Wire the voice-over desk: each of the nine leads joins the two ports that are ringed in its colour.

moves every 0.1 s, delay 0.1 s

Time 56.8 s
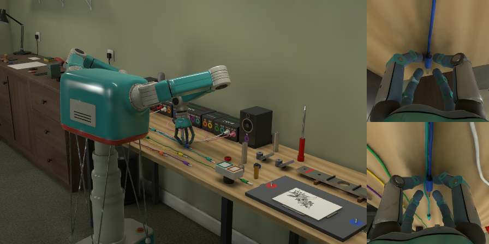C518 R503704806512597479596483478028t500480623i520500623m500521623r479500624e541614775 L402703959492597523457517411027t500520623i521500623m500479623r479500623e346619927

R501504501t500505500m500495500r506500500 L500504500t500495500i494500500m500505500r504500500
R501502501t500504500i495500500m500494500r505500500 L499502499t500494500i494500500m500506500r506500500
R502502500t500504501i496500501m500494500r505500500 L499502500t500495500i495500500m500506500r506500500
R502502500i496500501m500500499r501500500 L500502500t500495500i495500500m500504500r506500500
R502503500t500504500i502500500m500500499 Lt500501500i495500500m500501499r500500499
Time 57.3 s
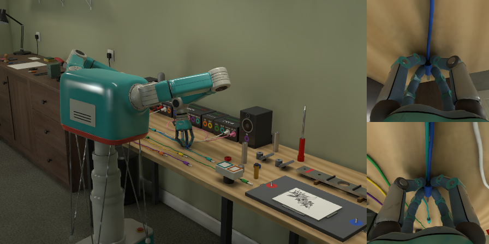C518 R503705807512597480596483478016t500487623i514500623m500516624r485500624e541614775 L402705959492597523456517412014t500513623i513500623m500485624r484500624e346619927

Rt500506497i491500496m500488495r511500495 L500503500t500494497i492500496m500511495r510500495
Rt500511493i483500490m500479490r520500489 Lt500489493i484500490m500520489r519500489
Rt500515491i476500486m500473485r525500485 L499503500t500484490i479500485m500525484r525500484
Ri478500486 Li479500486r525500485
Ri479500487
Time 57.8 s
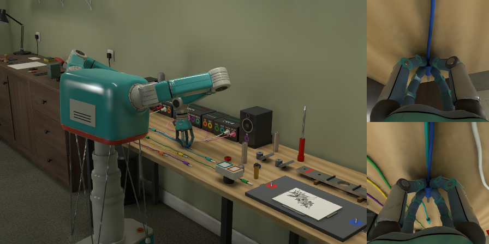C518 R503705807512597480596483478013t500489622i511500622m500515624r487500623e541614775 L402705959492597523456518412011t500511622i510500622m500487623r485500623e346620927

Lt500486492
hold
hold
R501491499 L500498500499501500500
R501478499e498483493 L500494500499502500500
R500463500t500511493i482500489m500477487r522500487e496474488 L501487501500504500500
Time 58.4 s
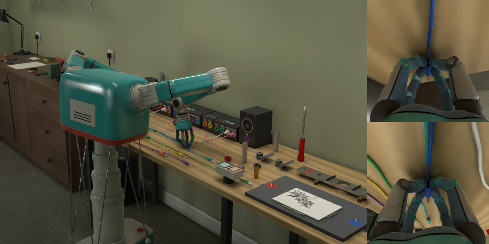C518 R504703807512597479596483478012t500490622i511500622m500515624r486500624e540611774 L402705959492597523455517412011t500511622i510500622m500487623r485500624e346619927

R499454500t500509495i486500492m500481490r518500490e494471485 L502481501500506500500t500490495i486500492m500518490r518500490
R500452506500497500500 L503480501500509500500
R501456516500494500500 L503482501500512500500
R501468532501488499500 L504486502500514500500
R502481547502482499500 L504488502500515500500
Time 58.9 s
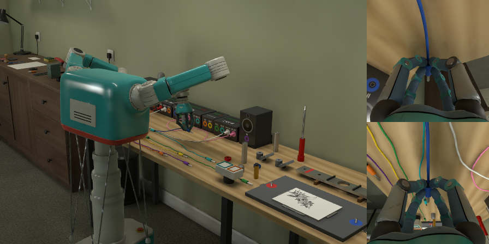C518 R504680812514597481597483485012t500489622i511500622m500515624r486500624e537598771 L404696960496597524441517421011t500511622i510500622m500486624r485500624e343616926

R502492555502478500500 L504491502500516500500
R502497557503477500500e490502539 L503493502500516500500e497495499
R502499557503477500500t500510494i484500491m500479488r519500489e489505538 L503495501500516500500
R502499557503477499500e488507536 L503497501500516499500
R498501557503476499500e487509535 L503498501500516500500
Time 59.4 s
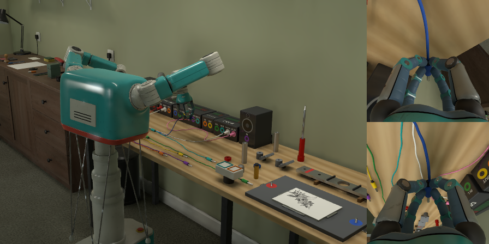C518 R506677846521598493594482528012t500489622i511500622m500515624r486500624e531600792 L407693961504597524419517444011t500511622i510500622m500486624r485500624e341614925

R493502556503474499500t500511493i482500489m500477487r522500487e485510535 L503498502500516500500
R484505553503473500500t500513492i480500487m500475485r524500485e483512535 L503498502500516500500
R476509550503472500500i479500487m500474484e480513535 L503500501500515499500
R468511545504472499500t500513492 L503500501499515499500
R463512541504472499500 L503499501499516500500
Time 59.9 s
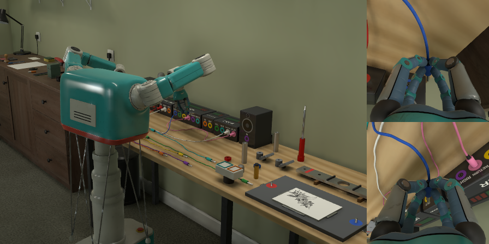C518 R495682875521597509568479570012t500490622i511500622m500515624r486500624e521607811 L409693962512597522406518471011t500511622i510500622m500486624r485500624e340615925

R461513539504471500500t500511494i483500490m500477487r521500488 L504499502500516500500
R461514538503472500500t500509495i485500491m500479489r519500489 L505501502500516500500
R461514537503473499500e473517525 L505502503500515500500
R462514536503474499500i486500492m500480489r518500490e471516524 L506503504500514500500
R469514532503477500500t500510494i483500490m500478487r521500488e474518519 L507505505500511500500e508503502
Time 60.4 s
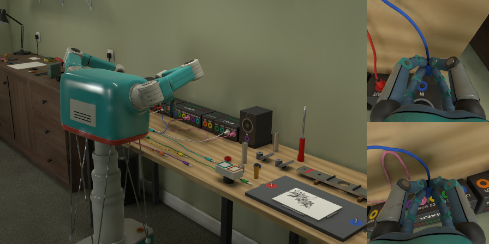C518 R476689894514596523529474592012t500490622i511500622m500515624r486500624e506616826 L411694964516597518402517496011t500511622i510500622m500486624r485500624e342617926

R479515528503482500500t500509495i486500492m500480489r518500490 L508505506500507499500
R494515520502490500500 L507504505
R505514512 L504505504500501500500
R507507506
hold
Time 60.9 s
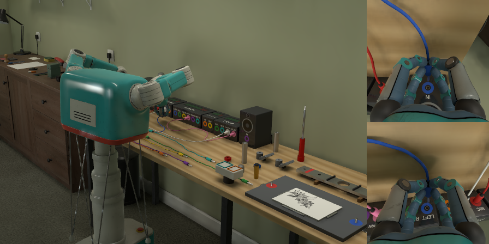C518 R471697906509596528509472596012t500490622i511500622m500515624r486500624e500625831 L415697967519597517402518506011t500511622i510500622m500486624r485500624e346619927

L499498499
hold
R501498500 L501498501
R506496504 L506495505499500502500
R512495508499501501500 L511493509497500503500
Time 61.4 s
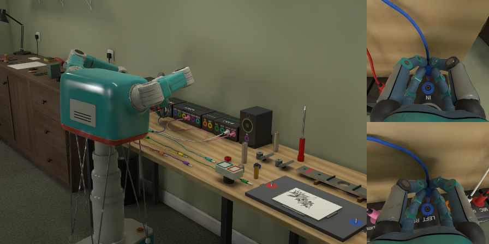C518 R471697907509596528509471595012t500490622i511500622m500515624r486500624e500625831 L415697968518597517402517505011t500511622i510500622m500486624r485500624e347619927

R514496509 L513494510
R512496509 L511495509499500502500
R508497507 L509496508
R508498506500500500500 L509497507500500500500
R508499506 L508499507
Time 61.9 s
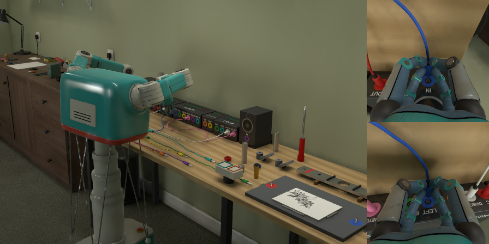C518 R478696911508596527510473596012t500490622i511500622m500515624r486500624e499627831 L421695973514598514401514505011t500511622i510500622m500486624r485500624e356621928

R508499507 L508499507
R509498507502500498500t500510495i484500491r519500489 L508499507503500497500i485500491m500519489r519500490
R510498508504500496500t500511493i482500489m500477486r522500487 L509499508505500494500t500488493i483500489m500521487r522500488
R510498508505500494500t500513492i480500487m500475485r524500485 L509498508506500493500t500486492i481500487m500523485r524500486
R512498509506500493500i479500487m500475484 L509498508507500493500i480500487m500524485r525500485
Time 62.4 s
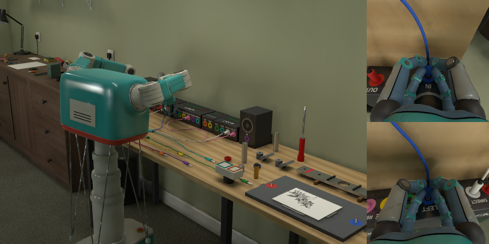C518 R481696914512595529508470595012t500490622i511500622m500515624r486500624e497629832 L425696976520596518402519506011t500511622i510500622m500486624r485500624e358623929

R511498509r525500484 L508498507505500495500i480500487
hold
hold
R506498505503500498500
R507498506503500497500
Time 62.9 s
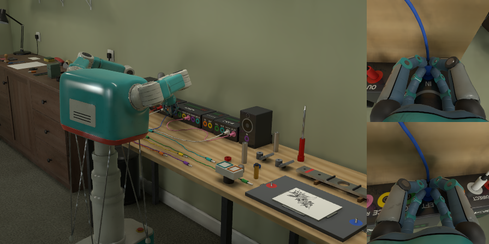C518 R483696915515593532507467594011t500490622i511500622m500515624r486500624e497628832 L426696977522595521403521506011t500511622i510500622m500486624r485500624e357623929

R507498506503500497500
hold
hold
R503498503e500495500 L502497502
R500498500i480500487r525500484e501494500 L500497499r524500485
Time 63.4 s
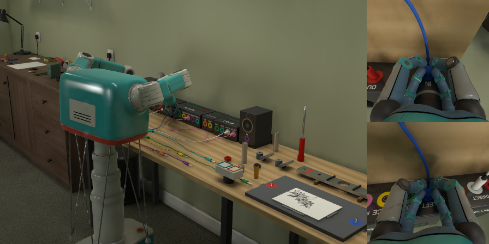C518 R483696915517593534507465593011t500490622i511500622m500514624r486500624e497627832 L426696977522595521403522506011t500511622i510500622m500486624r485500624e356623929

R499498499t500508495i486500492m500482489r518500489e502496499 L499497499t500491494i487500491m500517489r518500489
Rt500498499i499500498m500495496r505500495e501498499 Lt500502499i500500498m500504496r505500496
Rt500490501i509500501m500505499r495500499 Lt500509501i510500501m500494499r496500499
Rt500489502i510500501m500507499r493500499 Lt500510501i511500501m500493499r494500499
Rt500490502i510500502m500508500r493500500 Lt500509501i511500502m500492500r494500500
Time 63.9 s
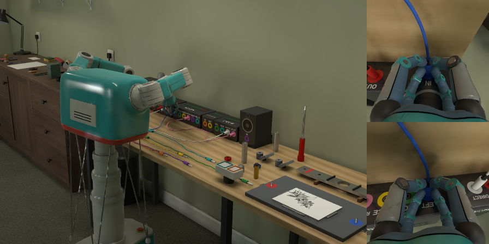C518 R483696915518592535507463593021t500482622i516500622m500517622r483500623e498626832 L426695977524595522403523507021t500518623i516500622m500483622r483500623e355622928

Rt500496501i505500501m500505500r495500500 Lt500504500i506500501m500495500
Rm500502500r499500500 Li502500501m500498501r498500501
Rt500501500 Lt500499500
R499498499i499500500m500499501 L499498499i499500500
R498498498 L498498498m500501500r501500500
R498498498 L498497498
